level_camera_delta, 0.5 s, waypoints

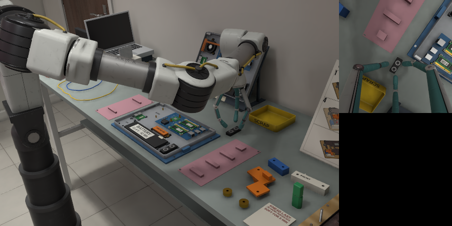R 172 641 1127, 0 100 -1, -64 0 77, 45, tips 0 -29 200, 25 15 200, -25 15 199. Base. Camera 680, -4 46 89, 100 8 0

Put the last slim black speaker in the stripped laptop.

R495525506500502500499t500499500i501500500m500500500 B500500500
